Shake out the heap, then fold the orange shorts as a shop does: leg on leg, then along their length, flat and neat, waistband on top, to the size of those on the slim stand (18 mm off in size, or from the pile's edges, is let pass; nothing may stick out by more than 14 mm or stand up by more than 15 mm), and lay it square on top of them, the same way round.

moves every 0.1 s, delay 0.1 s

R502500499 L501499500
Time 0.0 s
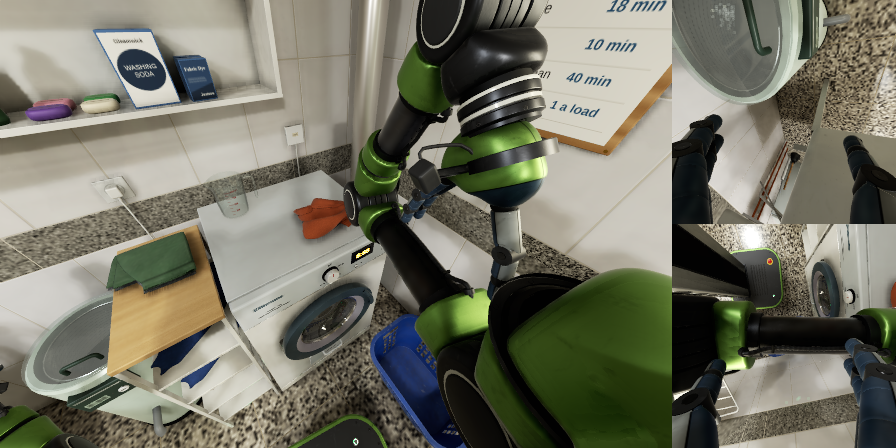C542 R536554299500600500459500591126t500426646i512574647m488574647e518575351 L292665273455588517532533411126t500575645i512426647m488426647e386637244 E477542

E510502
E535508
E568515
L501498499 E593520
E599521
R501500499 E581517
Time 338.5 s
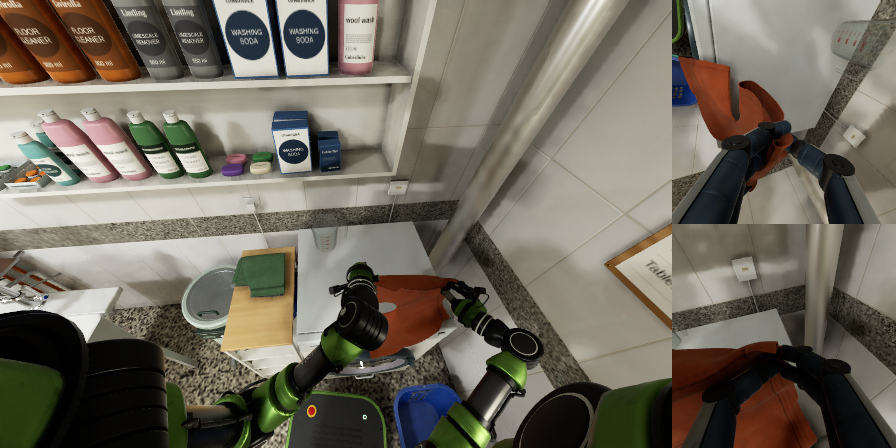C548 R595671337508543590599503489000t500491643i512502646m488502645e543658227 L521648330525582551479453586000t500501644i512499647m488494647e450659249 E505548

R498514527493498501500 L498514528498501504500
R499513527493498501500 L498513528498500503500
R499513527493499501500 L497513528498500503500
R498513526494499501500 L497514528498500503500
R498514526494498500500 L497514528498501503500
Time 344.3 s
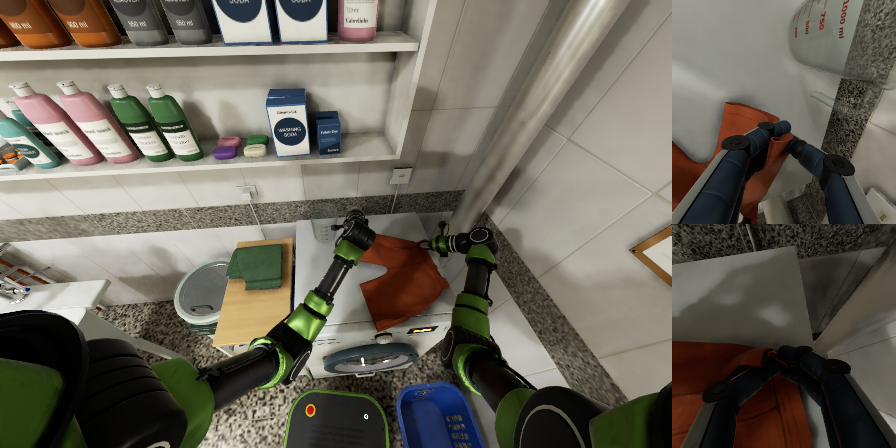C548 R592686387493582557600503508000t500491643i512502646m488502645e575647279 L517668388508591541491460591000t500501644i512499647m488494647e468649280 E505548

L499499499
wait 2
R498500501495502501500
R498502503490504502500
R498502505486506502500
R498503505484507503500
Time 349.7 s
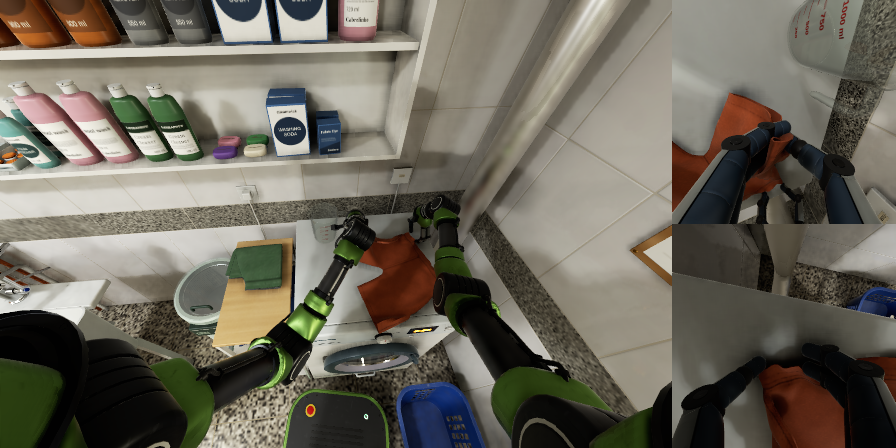C548 R584691406499600499534499406039t500472645i512527646m488527647e570628305 L516667388508591541491460591000t500501644i512499647m488494647e468650280 E505548

R497497504500517499500
R498498503500513499500
R498498501
hold
hold
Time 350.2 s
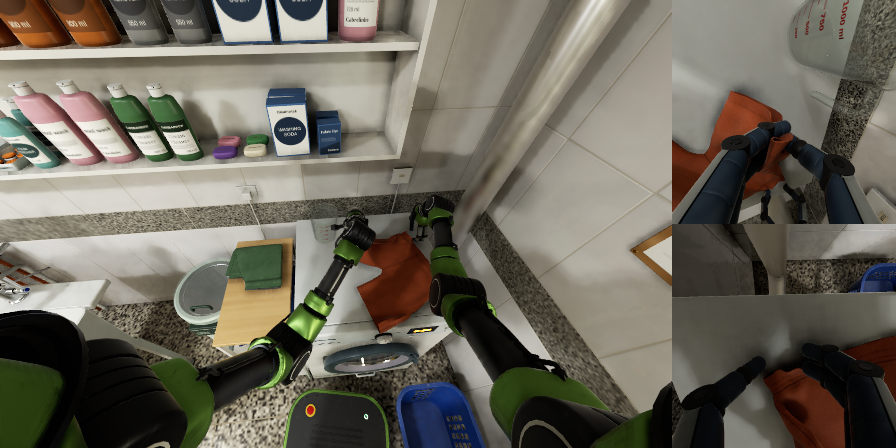C548 R584691407500600499516499401039t500472645i512527646m488527647e569628305 L516667388508591541491460591000t500501644i512499647m488494647e468650280 E505548

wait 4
R499498498
hold
hold
hold
R496493500500497500500t500497500i500503500m500503500
R493488501500495500500
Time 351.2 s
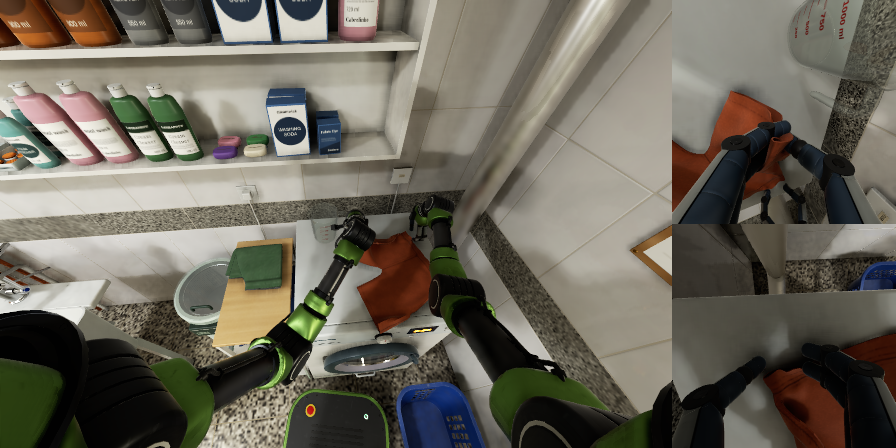C548 R583691407500600499516499401039t500472645i512527646m488527647e569628305 L516667388508591541491460591000t500501644i512499647m488494647e468650280 E505548

R490484503500493500500
R488483503500492500500
R483487504500490500500
R476492505500488500500
R471496505500486500500
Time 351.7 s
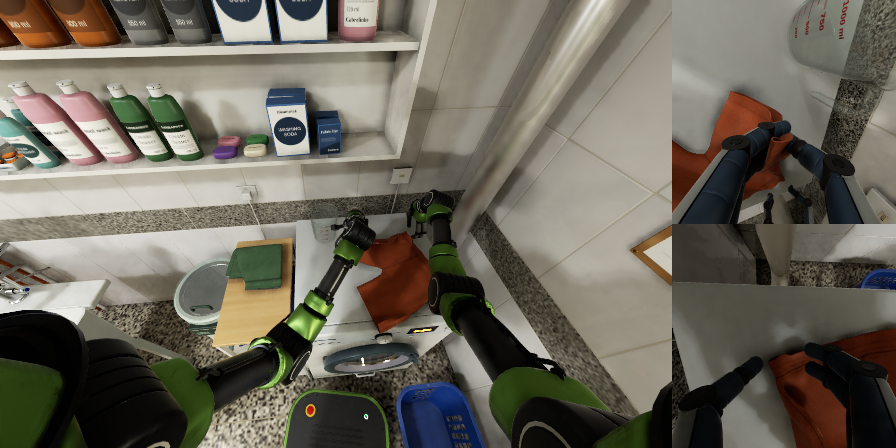C548 R580686408500600499524500403044t500469645i512530646m488530647e568627306 L516667388508591541491460591000t500501644i512499647m488494647e468650280 E505548

R469499505500486500500
R475502504
R483506502
R489510500
R492511499
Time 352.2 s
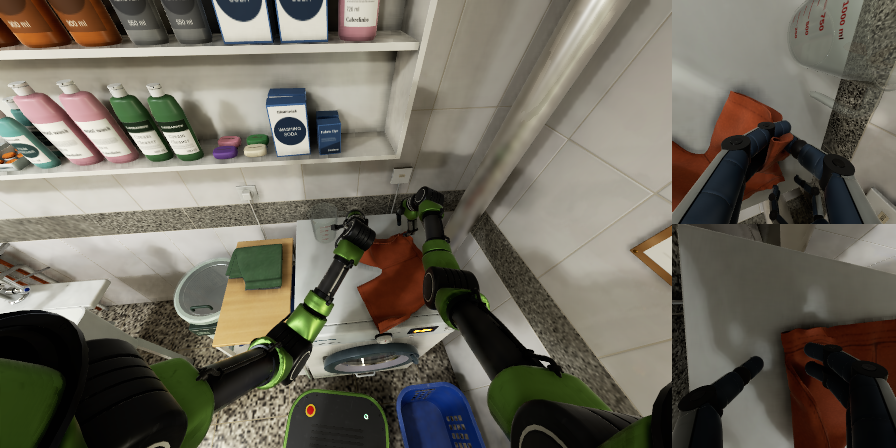C548 R571686410500600499538499408044t500469645i512530646m488530647e565625308 L517667388508591541491460591000t500501644i512499647m488494647e468650280 E505548

R495509499
hold
hold
hold
hold
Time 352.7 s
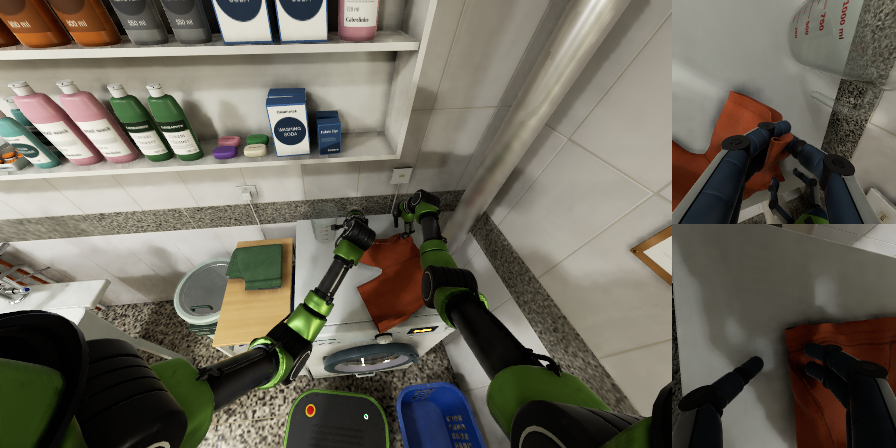C548 R569690411500600499539499408044t500469645i512530646m488530647e564625309 L516667388508591541491460591000t500501644i512499647m488494647e468650280 E505548

R499502498
R499505498
R499508498
R499508499
R499508499
R499506499
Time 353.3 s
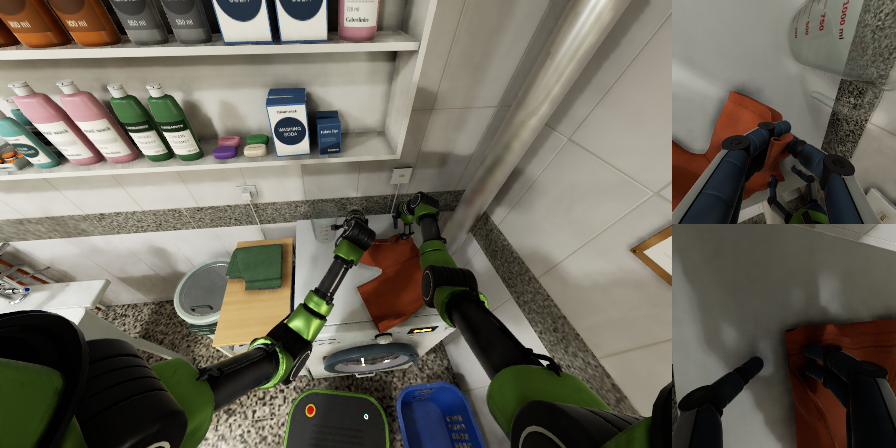C548 R569692411500600499539499408044t500469645i512530646m488530647e564624309 L516667388508591541491460591000t500501644i512499647m488494647e468650280 E505548

R499504498
hold
Ri500500501
hold
hold
R500502498t500505500i500496501m500495500
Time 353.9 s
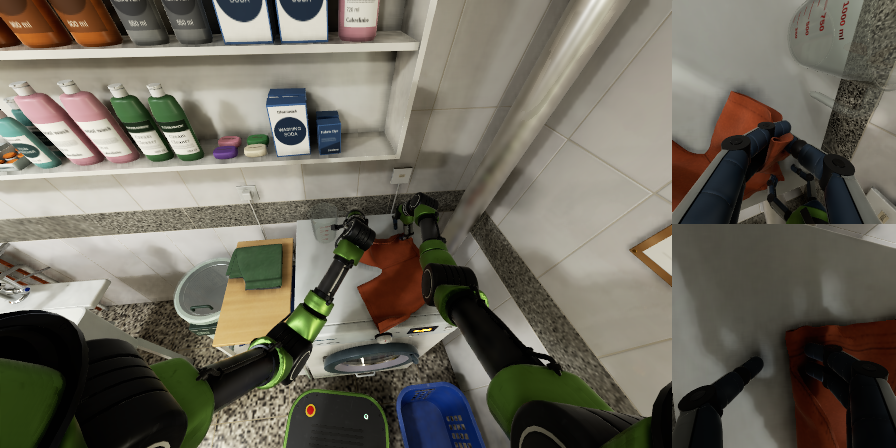C548 R569693411500600499539499408044t500469645i512530646m488530646e564623310 L517667388508591541491460591000t500501644i512499647m488494647e468650280 E505548

R500503496
R501503496t500505500i500496500
R501503495t500505500i500495500m500495500
R501503495t500505500
R501502495t500505500i500496501m500496500
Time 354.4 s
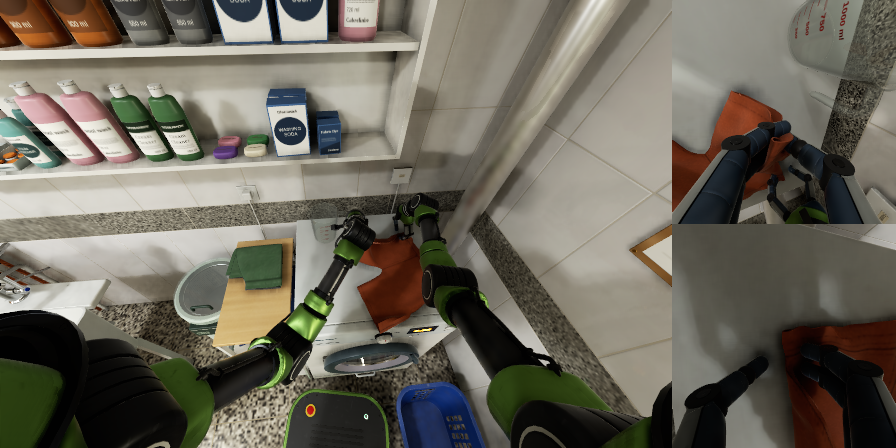C548 R569693410500600499539499408031t500476645i512524646m488524646e565624309 L517667388508591541491460591000t500501644i512499647m488494647e468650280 E505548

R501502494t500505500i500497501m500496500
Rt500505500i500497501m500496500
R501503494t500505500i500496500m500496500
Rt500505500i500496500m500496500
R501502495t500505500i500497501m500496501
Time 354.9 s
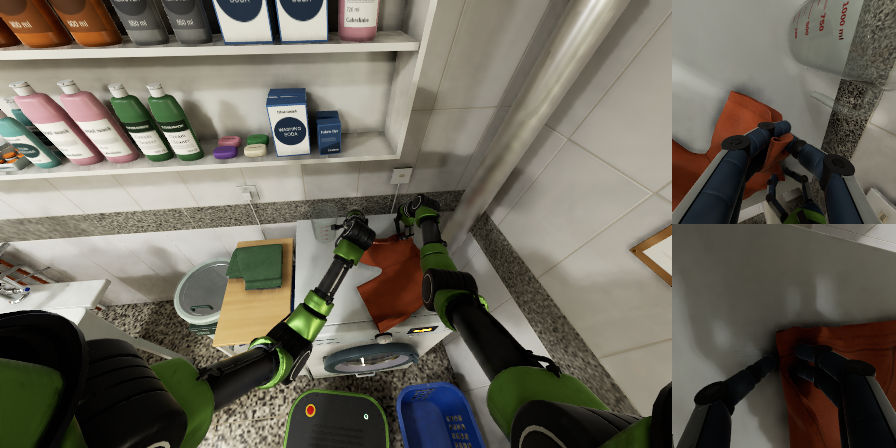C548 R570693409500600499539499408018t500484645i512519646m488518646e565626308 L517667388508591541491460591000t500501644i512499647m488494647e468650280 E505548

R500502495t500505500i500497501m500496501
R500502495t500505500i500497501m500496500
R500503494t500505500i500496501m500495500
R501503494t500505500m500495500
Rt500505500i500496501
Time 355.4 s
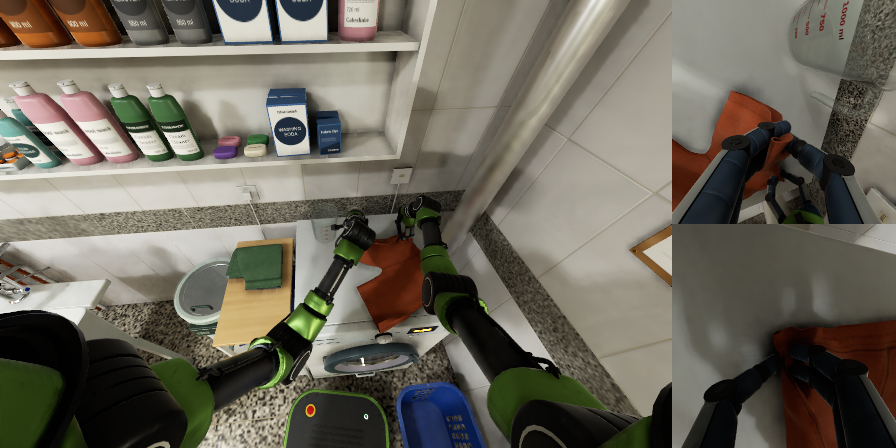C548 R570693408500600499539499408007t500490646i512514646m488514646e565628307 L517667388508591541491460591000t500501644i512499647m488494647e468650280 E505548

R500503496t500506500i500496501m500495500
Rt500506500i500496501m500495500
Rt500502499i500495500m500494500
Ri500499500m500494500
Rm500493500
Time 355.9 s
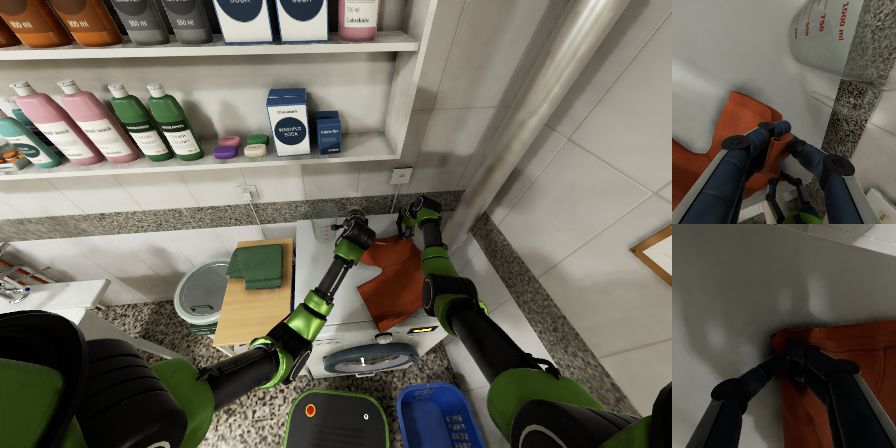C548 R571693407500600499539499408000t500492647i512510647m488508647e565628306 L517667388508591541491460591000t500501644i512499647m488494647e468650280 E505548

Rm500493499
Rt500508496i500495498m500494497
Rt500521489i500486494m500486492
Rt500531480i500477488m500477486
Rt500533478i500476487m500475485
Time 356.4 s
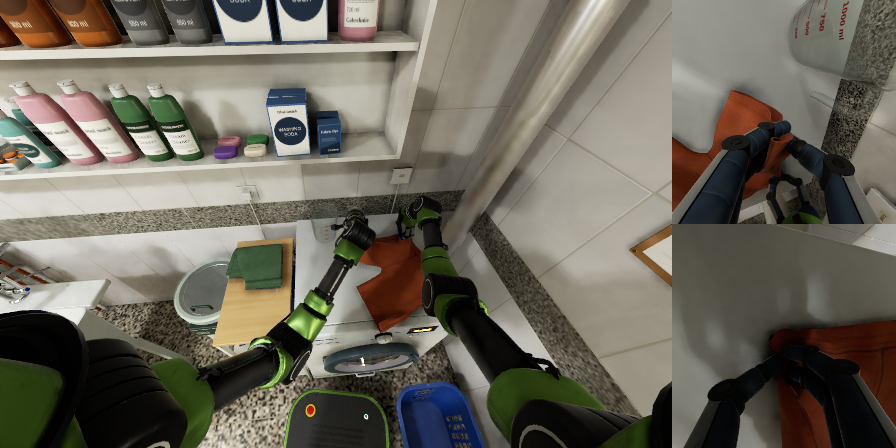C548 R571693407500600499539500408000t500493645i512507645m488506646e565628306 L517667388508591541491460591000t500501644i512499647m488494647e468650280 E505548

R499503498500499500500
hold
R499500497 L499499499
R500497497 L498498499501499500500
R500493497i500478488 L497497498501498501500
R501489497 L496496497501497501500
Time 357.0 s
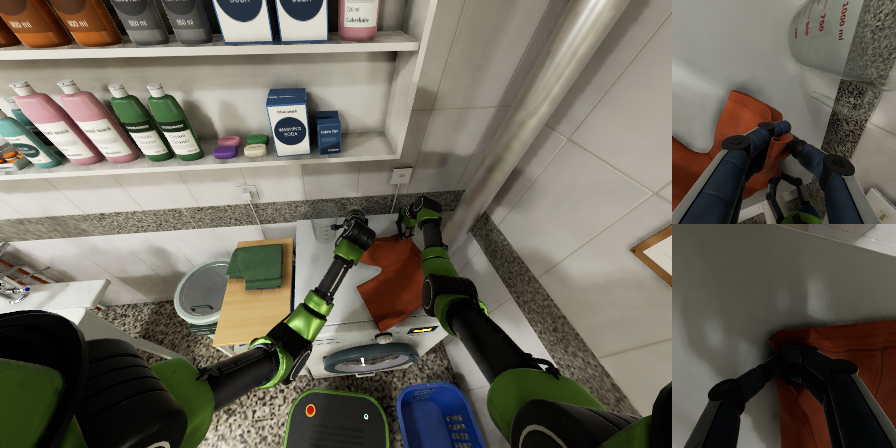C548 R571693407500600499539499408000t500493645i512507645m488506646e565629306 L516667388508591541491460591000t500501644i512499647m488494647e468650280 E505548

R500486497 L496495496
R501485497 L496495496501497501500
R501483496502500501500 L496493495
R502480493504500502500 L496490492501497501500
R503477490506500503500 L496487490501496501500
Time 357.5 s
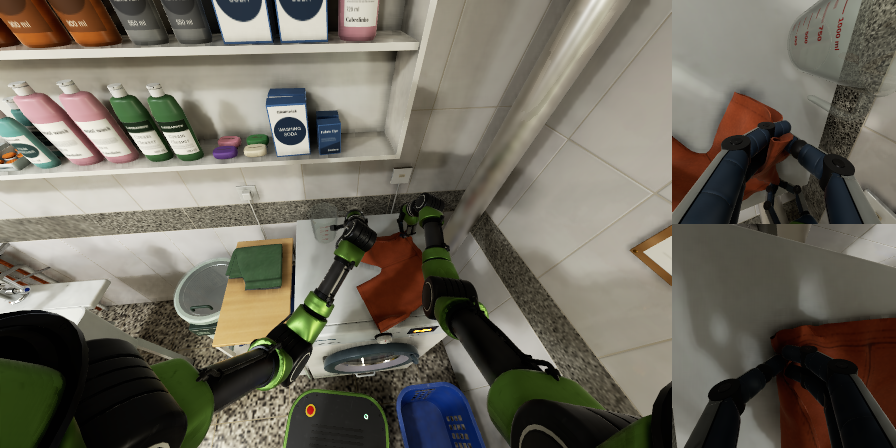C548 R571688406499600500540500408000t500493645i512506645m488506646e565631303 L515665387505590543488458590000t500501644i512499647m488494647e468650279 E505548

R504474488507500503500 L496485487502496501500
R504478489506500503500 L497487488501496500500
R502485492 L497491492
R500492496502500501500 L498495496
hold
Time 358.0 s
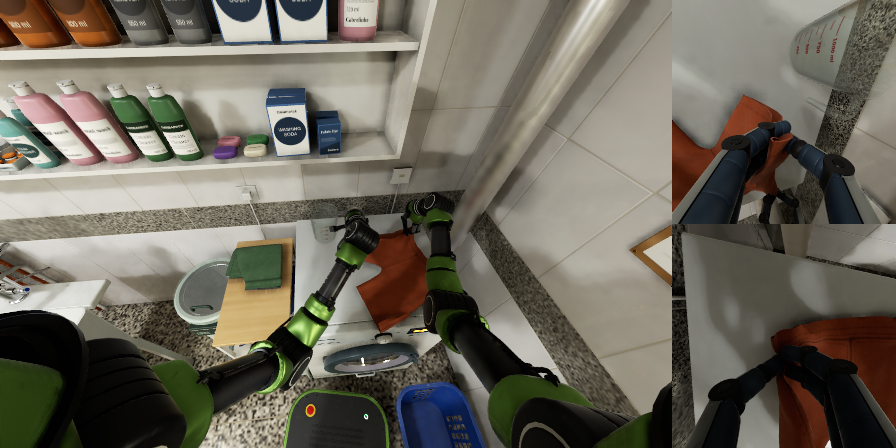C548 R572680403496600508539509409000t500493645i512506645m488506646e566636298 L514661383503590544484457589000t500501644i512499647m488494647e468650278 E505548

hold
hold
hold
R501491495502500501500 L498494495501499501500
R503484491505500502500 L498490491501498501500
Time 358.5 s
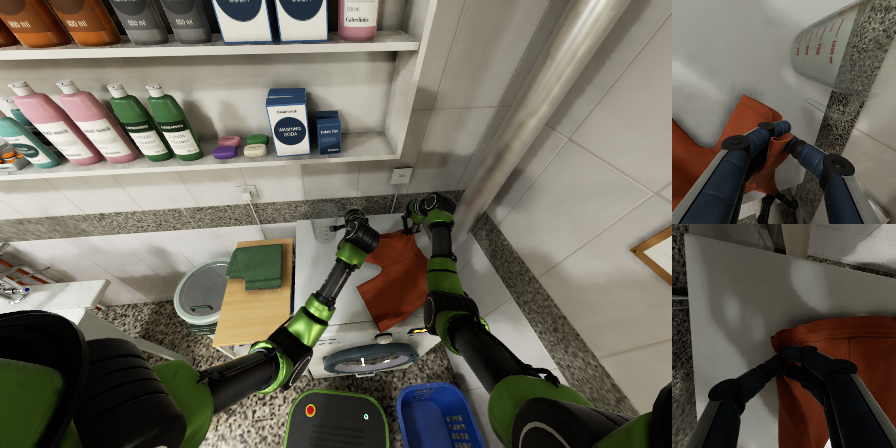C548 R572680403496600508539509409000t500493645i512506645m488506646e566636297 L514661383503590544484457589000t500501644i512499647m488494647e468650277 E505548

R505479486507500503500 L500485485502497501500
R507478481509500503500 L503482480502496501500
R507479478509500503500 L505482476502496501500
R508479477509500503500 L506481475502495501500
R508479477509500504500 L506482475501496501500
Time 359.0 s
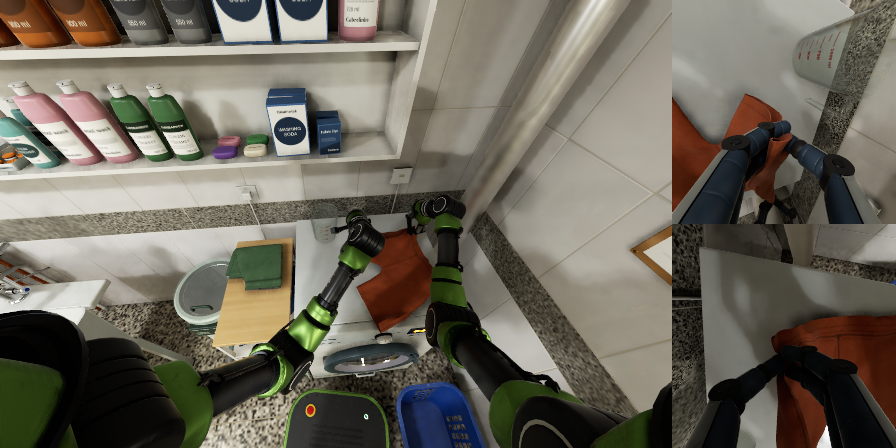C548 R575673398492598518539519410000t500493645i512506645m488506646e567643289 L515655377499589546481455587000t500501644i512499647m488494647e470651275 E505548

R508480477509500504500 L506482475501496501500
R508483477508500504500 L507485474501497501500
R508487476508500504500 L509488472502497500500
R508490475508500504500 L510490470503498500500
R508491475508500503500 L510492469503499500500
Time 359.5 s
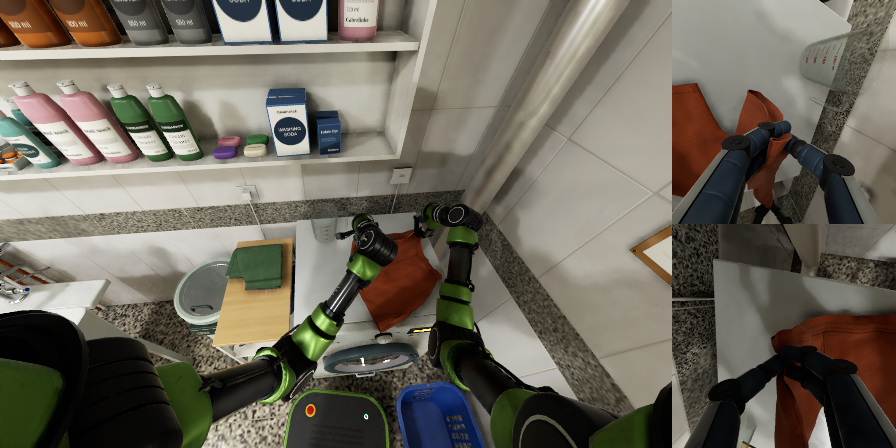C548 R578666389487595529537532413000t500493645i512506645m488506646e568648279 L518650368497588548477453585000t500501643i512499647m488494647e471652271 E505548

R508491475508500503500 L510492469503499500500
R508492476508500503500 L509493471
R505494482 L507494479
L504497487501500500500
R500498496
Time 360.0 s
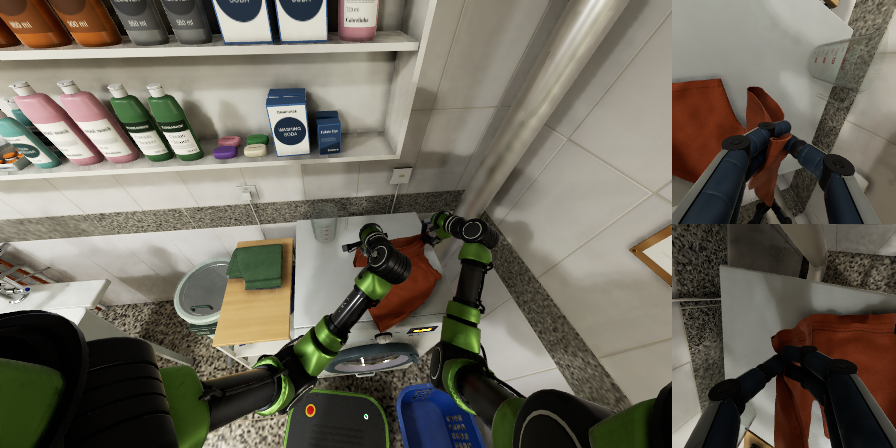C548 R581663381483591538536541416000t500493645i512506645m488506646e568652270 L522647358496586550476450583000t500501643i512499647m488494647e472653268 E505548

hold
hold
hold
hold
hold
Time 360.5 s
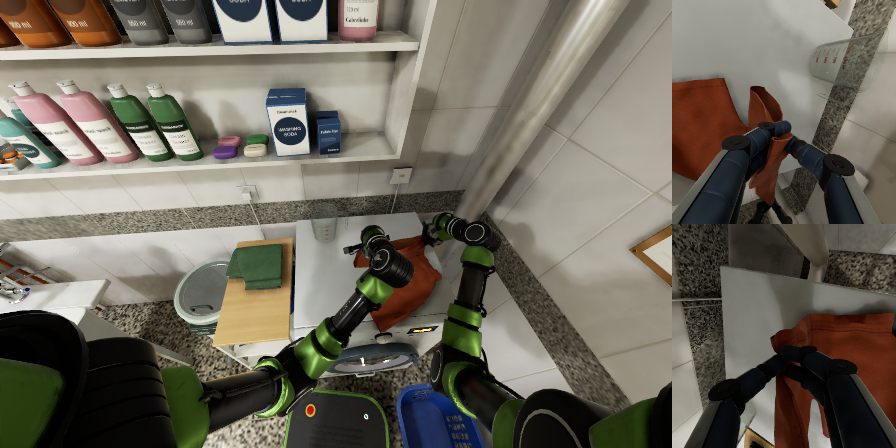C548 R581663381483591538536542417000t500493645i512506645m488506646e568652270 L522647357496586551476450583000t500501643i512499647m488494647e472653267 E505548

hold
L499499498
hold
hold
R501501494502500501500 L501503492501500500500
R503504490504500502500 L504506485502500500500
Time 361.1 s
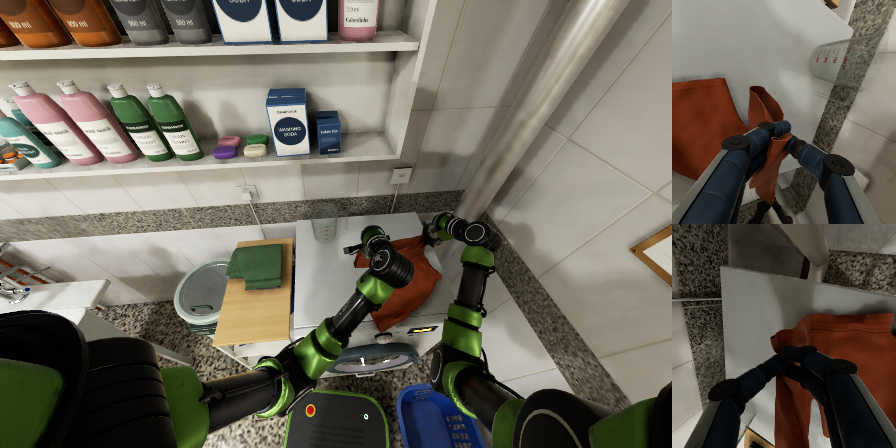C548 R582663381483591538536542417000t500493645i512506645m488506646e568653270 L522647357496586551476450583000t500501643i512499647m488494647e472653267 E505548

R505506486505500503500 L506509479503501499500
R505507484505499504500 L507510476504501499500
R505507484506499504500 L507511476
R504508484506499504500 L507511476503501500500
R505508485506499504500 L508511476503501500500
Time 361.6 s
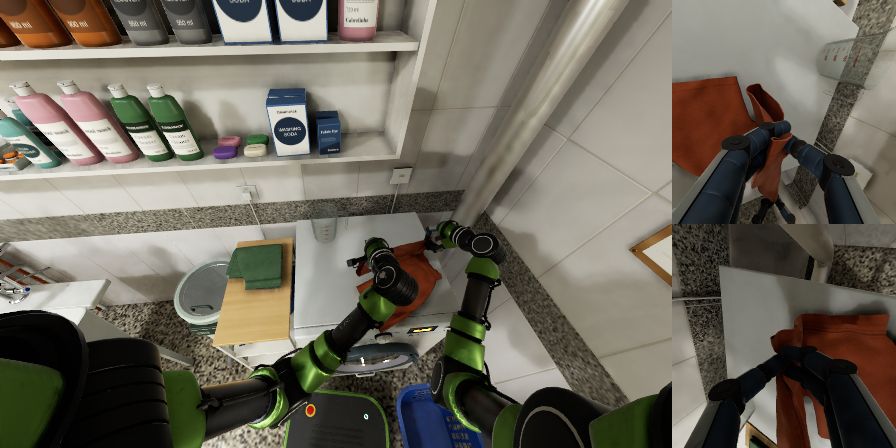C548 R584666376478587544534549420000t500493645i512506645m488506646e567655263 L525651349497584554477446581000t500501643i512499647m488494647e468655261 E505548

R505508485505499504500 L507510477504501500500
R503505489 L505507483
R501503492
hold
hold
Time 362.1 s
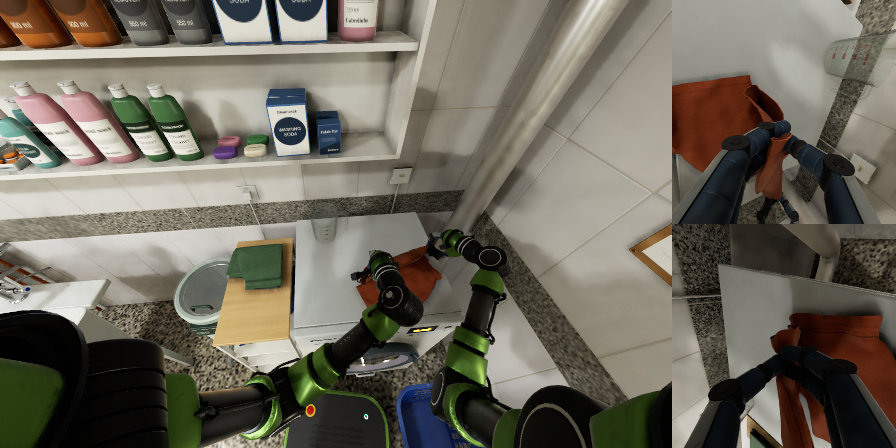C548 R585668372475584548533554423000t500493645i512506645m488506646e566656259 L528654343498582557477444579000t500501643i512499647m488494647e466656258 E505548

L499500499
hold
R499499499
hold
hold
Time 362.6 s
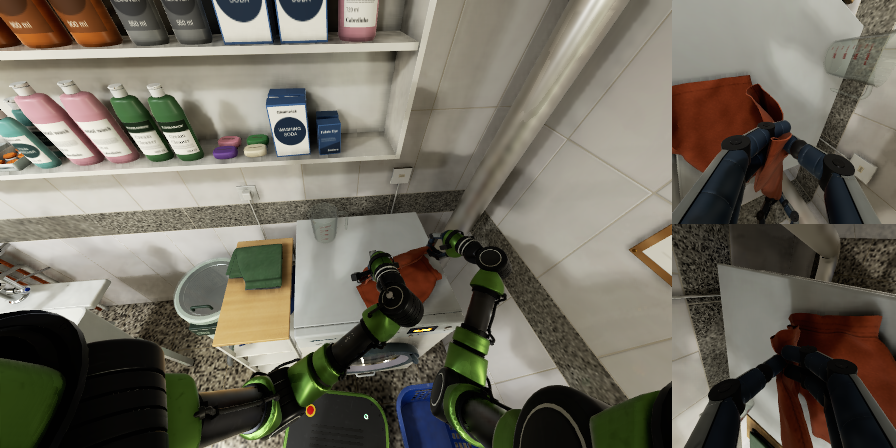C548 R585668372475584548533554423000t500493645i512506645m488506646e566656259 L528654343498582557478444580000t500501643i512499647m488494647e466656258 E505548

hold
hold
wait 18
R500502495502500501500 L499507494501500499500
R502506492503500502500 L500514490502500499500
R503509488504500502500 L500521486503501499500
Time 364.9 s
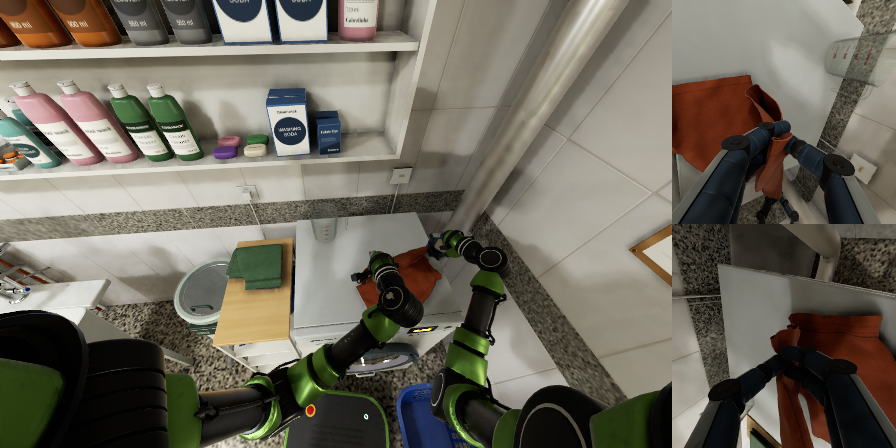C548 R585669371474583549533555423000t500493645i512506645m488506646e566657257 L528655342498582558477443579000t500501643i512498647m488494647e465657257 E505548

R504510487504499503500 L500523485503501499500
R504510488504499502500 L501521484503501499500
R503510489503499502500 L502519484503501499500
R503510490503499502500 L503516484503502500500
R503509490503500502500 L503516484503502500500
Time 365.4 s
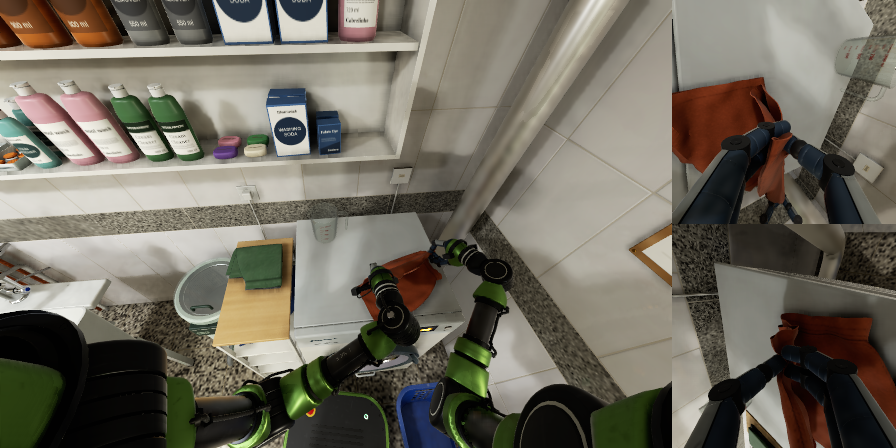C548 R587673367471580552532560426000t500493645i512506645m488506646e565658253 L529663337499579561478440577000t500501643i512498647m488494647e460658253 E505548

R503508490503500502500 L504515484503502499500
R502508490503500502500 L504515484503502499500
R502508490503499502500 L504516483503502499500
R503509490503499502500 L504516484503502499500
R503510490503499502500 L504517483503502499500
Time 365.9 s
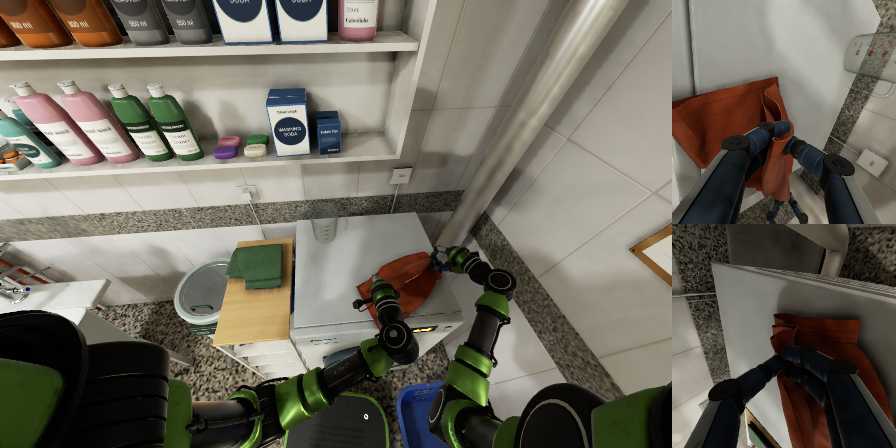C548 R588676364469577555530563428000t500493645i512506645m488506646e564658250 L531669332501577564479438575000t500501643i512498647m488494647e457659251 E505548

R503511489 L504518482503502499500
R503511489503500502500 L505519481503502499500
R503511488503499502500 L506520481503503499500
R503511488503499502500 L506520480503503499500
R503511489 L505520482503503499500
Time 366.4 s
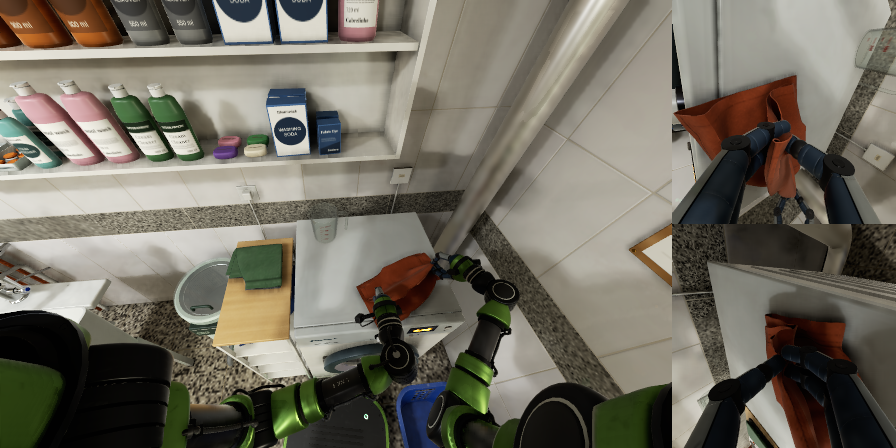C548 R590681360466574558529567431000t500493645i512506645m488506646e562659247 L534677325505574567481435573000t500501643i512498647m488494647e453659248 E505548

R502508492502500501500 L504514486
hold
L500503496501500500500
hold
hold
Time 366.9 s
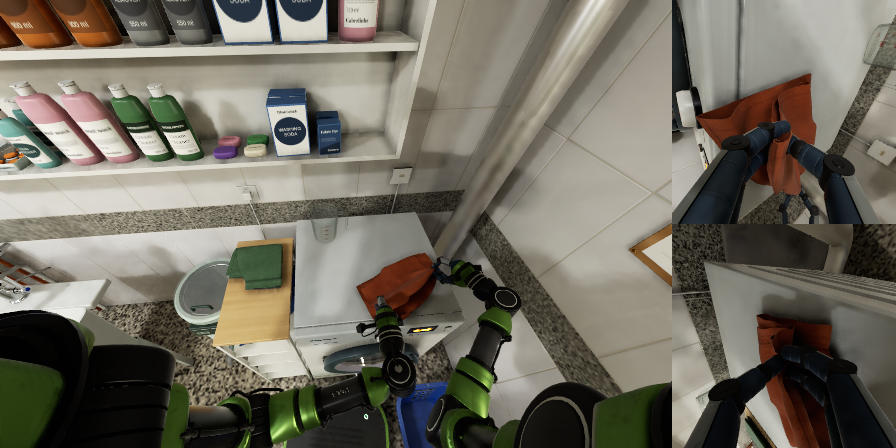C548 R591684359465573559528568433000t500493645i512506645m488506646e562659246 L535681321506572569482433572000t500501643i512498647m488494647e452659247 E505548

R499499499
L499499499
L499500498
R500501497499500500500 L500502496
R500504496498499499500 L500505493499499501500
R501506495 L500508491499498501500
R501507494497500499500 L501509490499497501500
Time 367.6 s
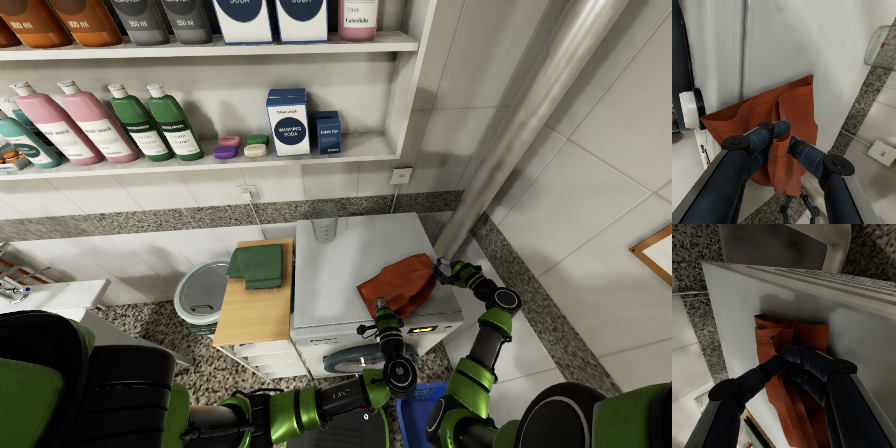C548 R591684358465574558529567432000t500493645i512506645m488506646e562659246 L535682320505573569482433572000t500501643i512498647m488494647e452659247 E505548

R501506494497500499500 L501510489499497501500
R501507494497500498500 L501510489498498501500
R501507494497500498500 L501511490497497501500
R501507494496501497500 L501511490496497501500
R501507494496501497500 L501511490495496501500
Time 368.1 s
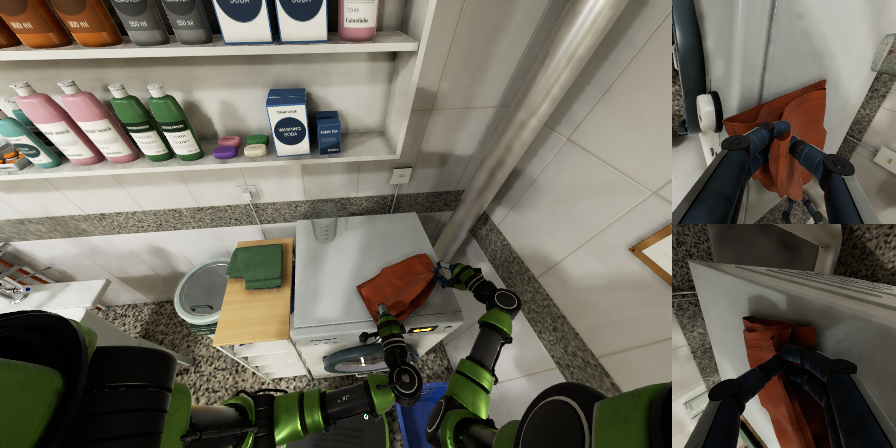C548 R592688356467577555530563429000t500493645i512506645m488506646e561659245 L536686316501575566480435573000t500501643i512498647m488494647e455659248 E505548

R501507494496501497500 L501510490495497501500
L500507493
hold
L499501498499499500500
hold
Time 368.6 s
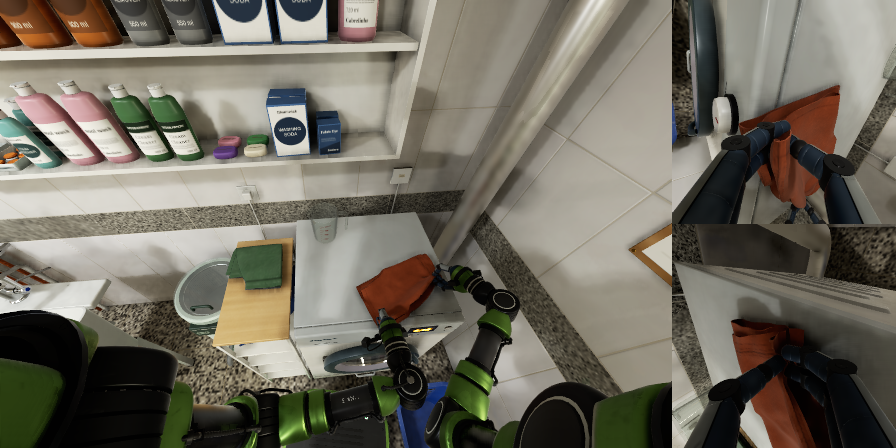C548 R593690354469580552531560426000t500493645i512506645m488506646e561659245 L536689314498578563478438576000t500501643i512498647m488494647e456659248 E505548

hold
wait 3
Rt500528482i500482490m500478488 Lt500476484i500523485m500524486
Rt500513492i500494496m500492495 Lt500492494i500508493m500510493
Rt500494499i500508501m500507500 Lt500512501i500489498m500493498
Rt500487501i500513502m500513501 Lt500519502i500483499m500488499
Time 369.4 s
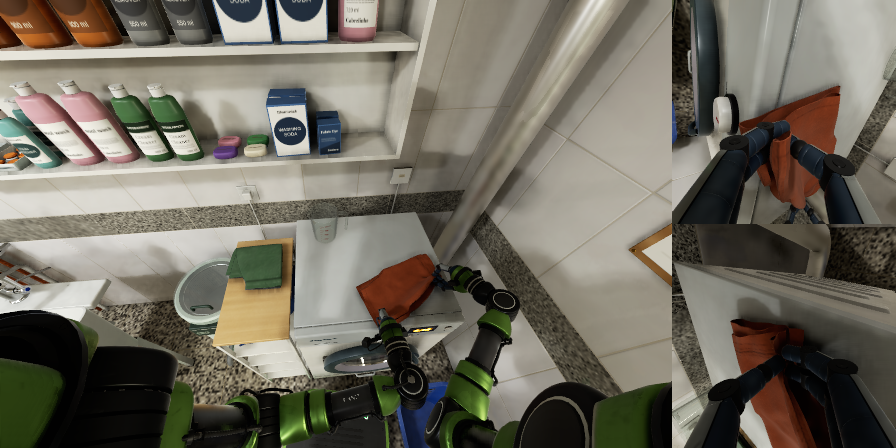C548 R593690354469580552531560426000t500493644i512507644m488507646e561659245 L536689314498578563478438576000t500501642i512497646m488492646e457659248 E505548

Rt500485501i500514502m500514501 Lt500522504i500481500m500487500
Ri500509502 Lt500519503i500484501
Rt500496500i500506501m500504500 Lt500506501i500495501m500496500
Lt500499500m500500501
Rt500501500m500499500 Lt500497500i500502500m500501500
Li500502500
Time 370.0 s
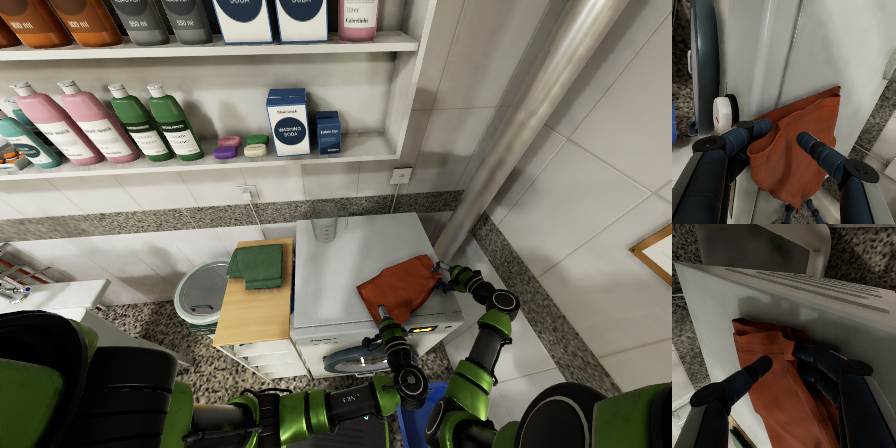C548 R593690354469580552531560426023t500480645i512520647m488519647e561659245 L536689314498578563478438576023t500520645i512480646m488481647e457659248 E505548

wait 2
R500499498 L499499497
R501498495 L500498494500501500500
R502497492 L500497491500502499500
R503496490 L500496489
R503496489 L500496488500502499500
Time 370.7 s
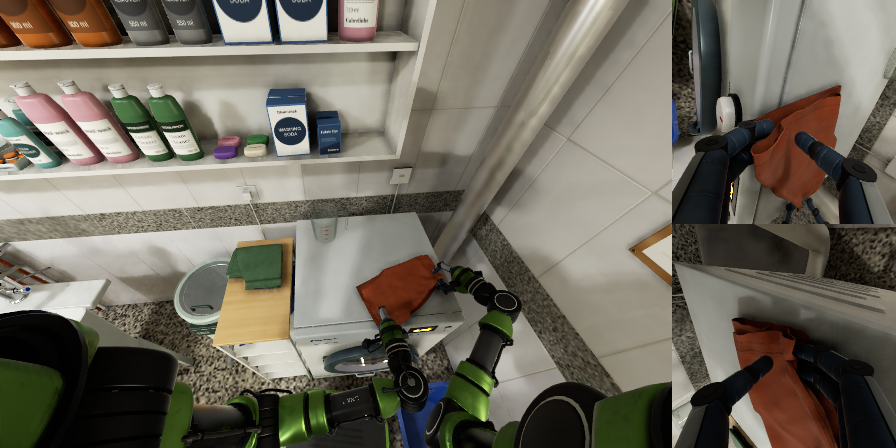C548 R593690353469580552531560426023t500480645i512520647m488519647e561659244 L536689313499578563479438576022t500520645i512481646m488481646e456659248 E505548

R504496489i500501500 L500496487501502499500
R504496489i500499500 L501496487501502499500
R504496489i500498500 L500496487501502499500
R504496489 L500496487500502499500
R504496489 L500496488500502499500
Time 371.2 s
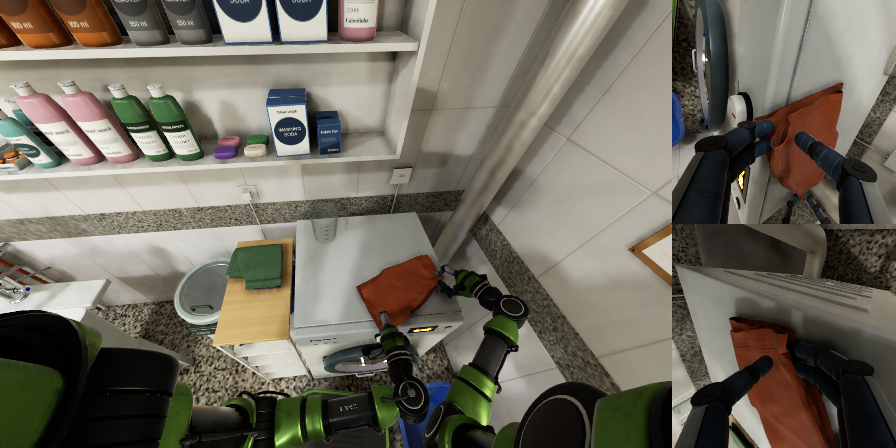C548 R595688349469580552531560426023t500480645i512520647m488519647e560659243 L537687308502577564480438576022t500520645i512481646m488481646e454659247 E505548

R504492490498500499500 L498493489499502499500
R504486491496499498500 L495486490496501499500
R504480492493498497500 L491480491494500499500
R504476493492497496500 L489476492492500499500
R504475494491497496500 L487475493492500499500
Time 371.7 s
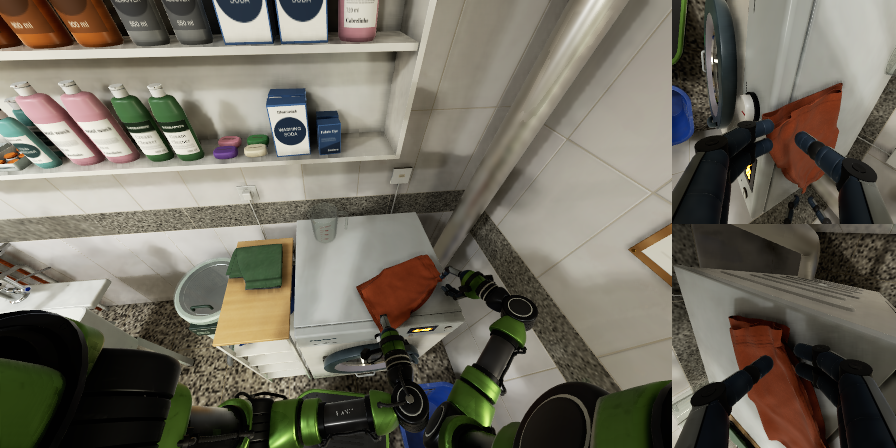C548 R597684346471583547534555424023t500480645i512519647m488519647e561659244 L535682304504580559480442579022t500520645i512481646m488481646e452659246 E505548

R505474494491496496500 L487474493491500499500
R504479494492497497500 L488478494493499499500
R503485496
hold
L498497498499500500500
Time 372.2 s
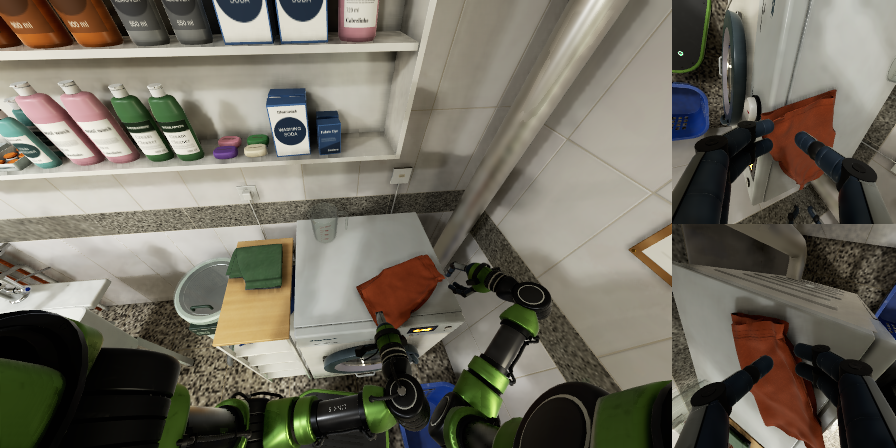C548 R599677344472588539539547420023t500480645i512519647m488519647e564659247 L532675302504585553479449584022t500520645i512481646m488481646e451659246 E505548

R499498499
L499499499
hold
R499497499 L499497500
R499490499e500493500 L499491499e501493500
R499481499e500484500 L499481499e501484500
